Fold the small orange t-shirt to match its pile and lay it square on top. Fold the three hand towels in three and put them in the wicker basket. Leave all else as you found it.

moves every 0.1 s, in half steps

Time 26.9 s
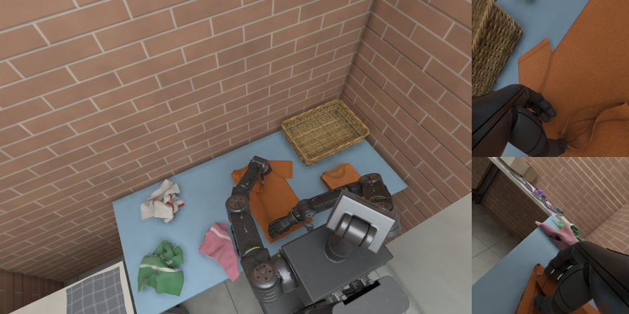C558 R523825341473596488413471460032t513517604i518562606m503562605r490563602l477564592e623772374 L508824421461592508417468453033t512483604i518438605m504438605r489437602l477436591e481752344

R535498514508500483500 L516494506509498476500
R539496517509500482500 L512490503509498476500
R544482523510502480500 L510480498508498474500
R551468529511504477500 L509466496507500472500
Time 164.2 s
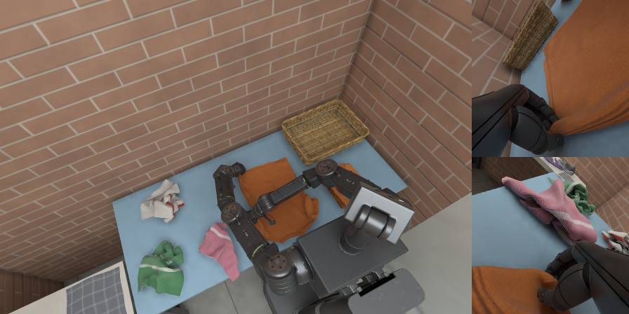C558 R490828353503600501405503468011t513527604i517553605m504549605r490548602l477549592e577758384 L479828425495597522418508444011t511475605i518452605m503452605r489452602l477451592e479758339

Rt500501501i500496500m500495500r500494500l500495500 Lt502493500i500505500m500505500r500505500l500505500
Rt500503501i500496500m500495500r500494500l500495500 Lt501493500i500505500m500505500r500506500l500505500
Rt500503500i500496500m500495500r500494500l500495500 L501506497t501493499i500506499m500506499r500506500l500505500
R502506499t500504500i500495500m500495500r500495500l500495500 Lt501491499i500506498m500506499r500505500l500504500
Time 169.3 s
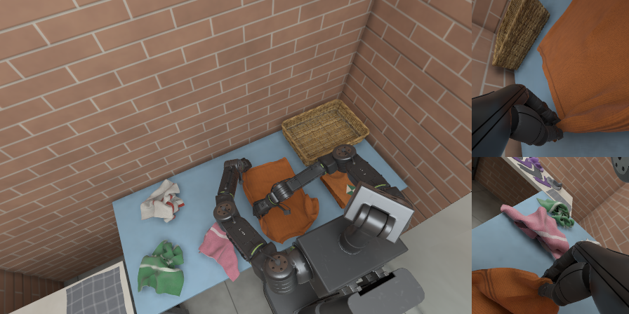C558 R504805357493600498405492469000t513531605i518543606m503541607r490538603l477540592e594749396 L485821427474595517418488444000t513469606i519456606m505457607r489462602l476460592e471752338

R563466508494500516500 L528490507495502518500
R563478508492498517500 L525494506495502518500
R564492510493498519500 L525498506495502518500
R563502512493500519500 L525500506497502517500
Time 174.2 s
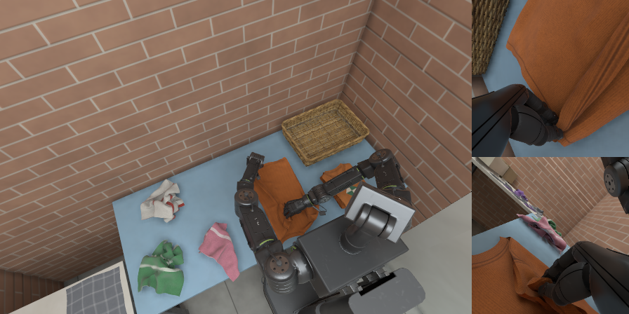C558 R537824362459590486415456471000t513532605i518543606m503541607r490538603l477540592e634754391 L495826430444582510426456449000t513469606i519456606m505457607r489462602l476460592e489749349

hold
hold
R496492495501500497500
R491482495500500496500
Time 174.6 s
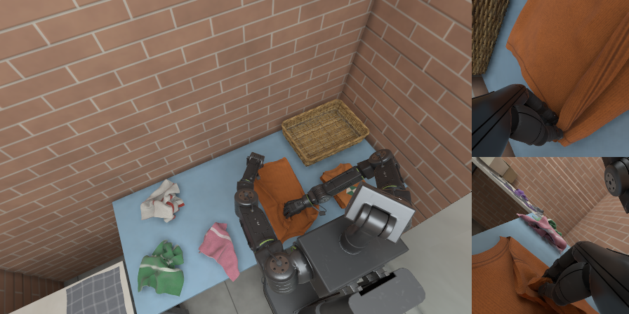C558 R536823362459590486414457471000t513532605i518543606m503541607r490538603l477540592e634754391 L495826430444582510426456449000t513469606i519456606m505457607r489462602l476460592e489749349

R483468492503500492500
R475458490504500489500
R470454488505500487500
R465456488505500487500
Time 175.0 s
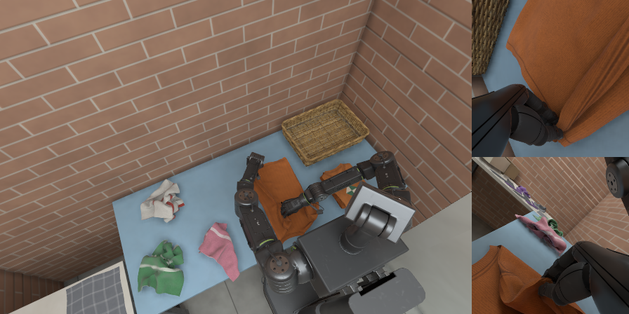C558 R533816361465593488412463471000t513532605i518543606m503541607r490538603l477540592e634756390 L495826430444582510426456449000t513469606i519456606m505457607r489462602l476460592e489749349

R463460487505500487500
R459464484505500487500
R455468484507500486500
R451472481506500484500
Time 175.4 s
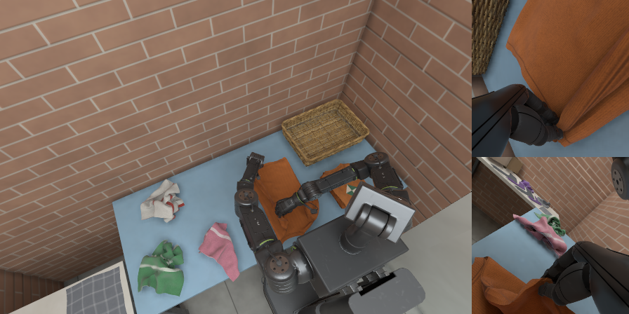C558 R526810359473596491409472470000t513531605i518543606m503541607r490538603l477540592e629758391 L495826430444582510426456449000t513469606i519456606m505457607r489462602l476460592e489749349

R444474480508500483500
R437476479507500481500
R434478478507498481500
R434482478508500483500
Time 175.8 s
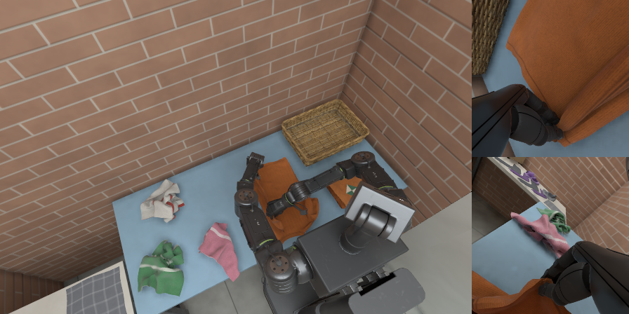C558 R516806356484599494407483468000t513531605i518543606m503541607r490538603l477540592e615759393 L495826430444582510426456449000t513469606i519456606m505457607r489462602l476460592e489749349

R440488480507500486500
R447496481506500489500
R452504483505500491500
R459510484503500492500
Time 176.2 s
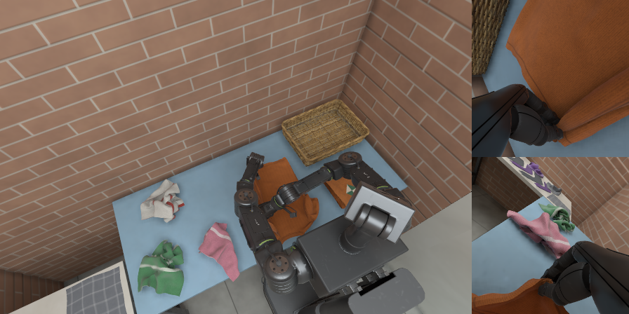C558 R506805353491600497406491468000t513531605i518543606m503541607r490538603l477540592e601758393 L495826430444582510426456449000t513469606i519456606m505457607r489462602l476460592e489749349

R467514487
R480512490
R498508496501500502500
R519504502498500505500
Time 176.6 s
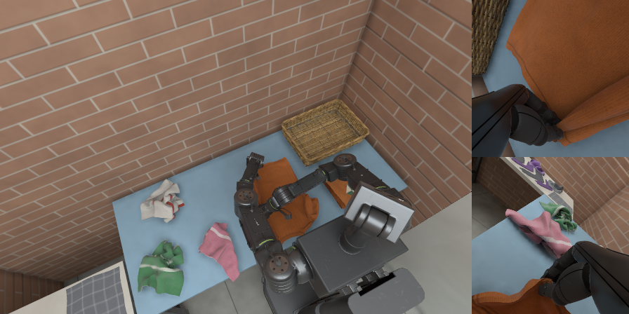C558 R503807352492600497406492468000t513531605i518543606m503541607r490538603l477540592e596759391 L495826430444582510426456449000t513469606i519456606m505457607r489462602l476460592e489749349

R537502509496500511500
R551500514495500513500
R557500518494500516500
R559500518494500516500e584492509
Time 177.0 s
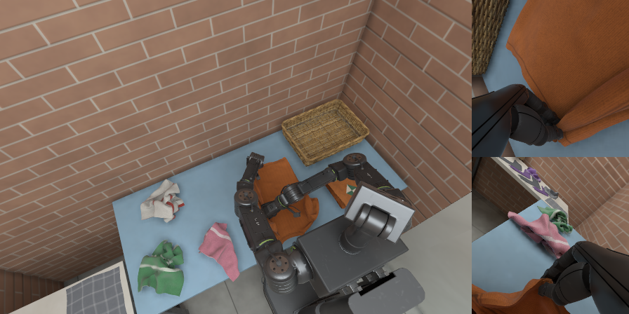C558 R511807354484599495407484468000t513531605i518543606m503541607r490538603l477540592e607760392 L495826430444582510426456449000t513469606i519456606m505457607r489462602l476460592e489749349

R559504518495500518500e582490506
R557508518495500518500
R557516518494500516500
R556522516492500517500
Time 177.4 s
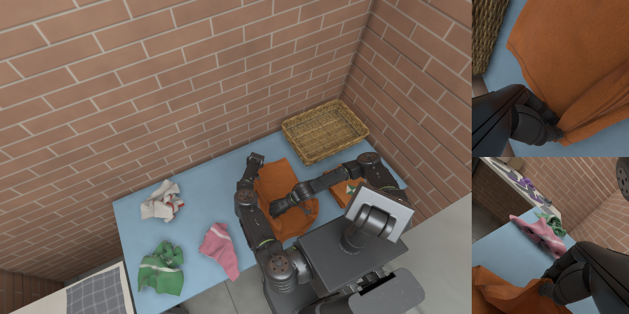C558 R521808358474596491409473469000t513532605i518543606m503541607r490538603l477540592e621759392 L495826430444582510426456449000t513469606i519456606m505457607r489462602l476460592e489750349

R556530516492500517500
R553536515494500516500
R546536514496500515500
R539538513495500513500
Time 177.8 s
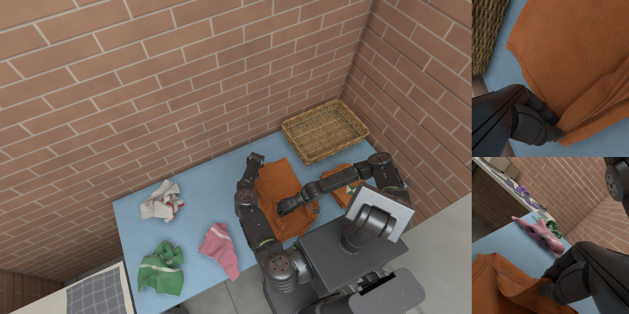C558 R530813360465593488412463470000t513532605i518543606m503541607r490538603l477540592e632758390 L495826430444582510426456449000t513469606i519456606m505457607r489462602l476460592e489750349

R533540509496500511500
R528540509495500509500
R525540506497500508500
R520538506
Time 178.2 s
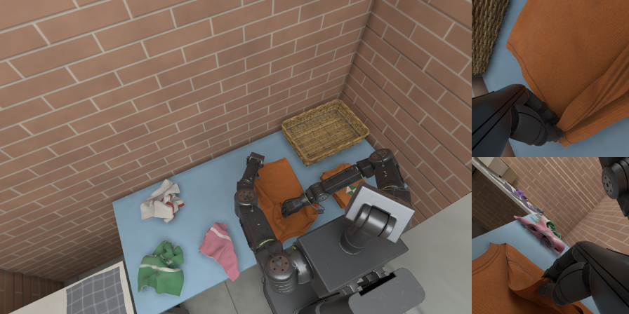C558 R534820362460590486414457471000t513532605i518543606m503541607r490538603l477540592e633754392 L495826430444582510426456449000t513469606i519456606m505457607r489462602l476460592e489750349

R514534502499500503500
R509528500
hold
R502508499500500500500
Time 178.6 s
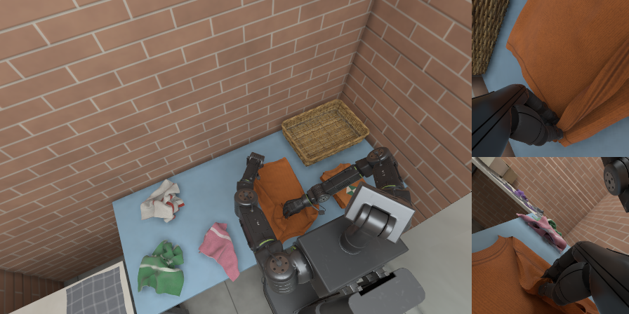C558 R536824363459590486415457471000t513532605i518543606m503541607r490538603l477540592e631753393 L495826430444582510426456449000t513469606i519456606m505457607r489462602l476460592e489750349

hold
R501502497
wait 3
R499502498502500499500t505538477m502486491 L501502497501500497500m499509496
R499502498503500496500t503529485i499485493m501493494r499505500l499504501 L501500497501500493500t501483494i498508497m498504497r500495500l499496501
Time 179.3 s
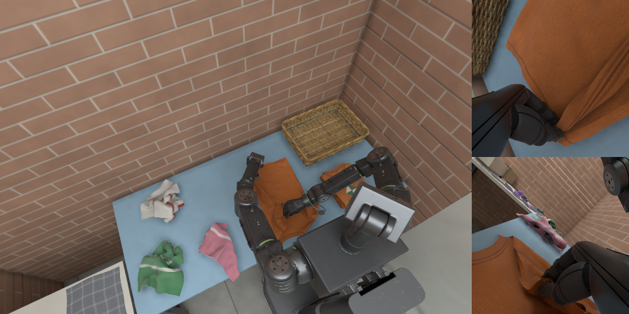C558 R536824363459590486415456471000t513532605i518543606m503541607r490538603l477540592e631753393 L495826430444582510426456449000t513469606i519456606m505457607r489462602l476460592e489750349

R501502497505500491500t501507496i500504500m500506498r499511501l499512501 L501500497504498489500t500498498i499495500m499493499r499489501l499489501
R501500497505500487500t500491500i500510499m501515499r499517500l499520501 L502500499504498485500t500509499i499487501m499488500r500483500l500482500
R501500497505500487500t500487500i501513499m501514499r500512500l500514500 L502500499506498484500t500511499i499488499m500487499r500488500
R501502497505500487500t500485501i501513499m502513499r501507499l500508499 L504500498505498482500t500512499i499488498m500490499r501493499l501491499
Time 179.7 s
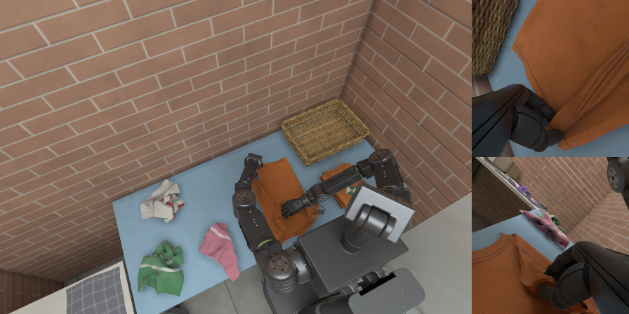C558 R537824363465593488412463470013t513527604i517552605m503553605r489552603l475556593e633755392 L496826431450586511423462448015t513474605i518447606m504447606r489447603l476444592e487750348

R501502497505500487500t500493501i501507500m501505500r501506499l501504499 L504500498506498484500t500505500i500495499m500495499r500495500l501496499
R504502498505502487500i500502500m500501500l501502499 L502500499504498485500i500498500m500499500r500496500
R502502499506502489500t500501500r500503500 L501500497504498489500
Ri500499500 L501500497503498492500
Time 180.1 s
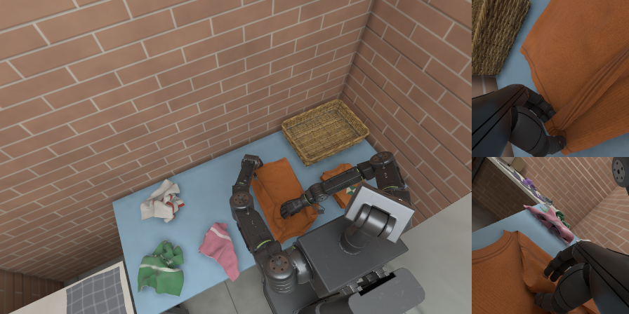C558 R537824363472595490409470470026t513520605i518558605m503558605r489558602l477559592e635757390 L497826431458590513421471446025t513480605i517442605m504442605r489442602l477440591e485752347

R501502497503500496500
L499502498501500497500
hold
hold
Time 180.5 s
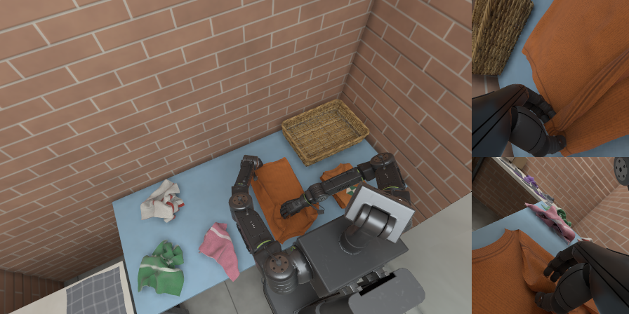C558 R537824363473596491409472470024t513521604i518558605m503558605r489558602l477559592e635758389 L497826431459590514421473445025t513479605i517442605m504442605r489442602l477440591e485752346

L501500497
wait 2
R504500498501500497500t500496500i500503500m500504500r500504500l500504500 L509500500503500496500t500502500i500498500m500497500r500497500l500497500
R511500499501500493500t500495500i500505500m500505500r500505500l500505500 L518500505503498492500t500505500i500495500m500495500r500495500l500495500
R519500502504500489500 L531500510505498487500
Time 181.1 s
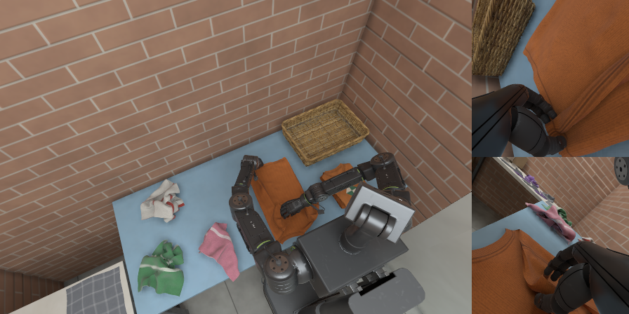C558 R538824363474596492409473470030t513518604i518560605m503561605r489561602l477562592e635757389 L498826431461591514420475445028t513481605i517440605m503440605r489440602l477438591e485752346

R527500505505500487500 L539498513507498481500t500503500
R533500509506500484500 L538498511506498480500
R538500511505500482500 L531496505505498478500
R543494517505500482500 L519492498503500479500
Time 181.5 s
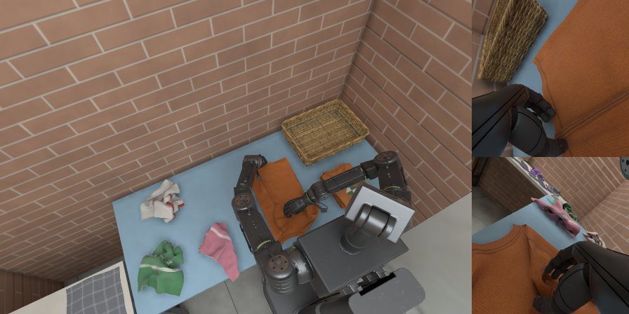C558 R544824365483598494407482469034t513516604i518563605m503563605r489563602l477564592e638755390 L505825434471594516419485443034t513484605i517437605m503438605r489437602l477436591e488754347

R545484521505500482500 L510484489501500479500
R551464529507502481500 L502464477499500478500
R558446535507506481500 L502444466496502478500e434478478
R562432542505508482500 L501434455492504479500
